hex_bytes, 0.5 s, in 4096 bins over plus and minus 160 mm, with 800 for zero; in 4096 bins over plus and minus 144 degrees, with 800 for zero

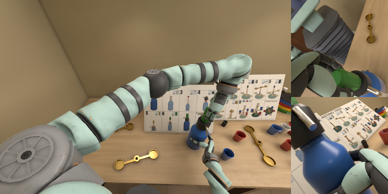R 255 556 314, -47 23 85, 88 1 48, 76, tips 15 -4 104, 19 85 104, 5 85 105. L 258 381 308, 10 98 17, 52 -20 83, 29, tips 12 -15 105, 19 -59 106, 3 -54 105. Base. Head 34 38. Camera 646, -2 66 75, 100 4 0

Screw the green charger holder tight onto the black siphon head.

8008008008008008003D78008008008008008008008008007F981980780586F5D862C80285A7FA7FD78A7F47FD71A7F7800800800800800
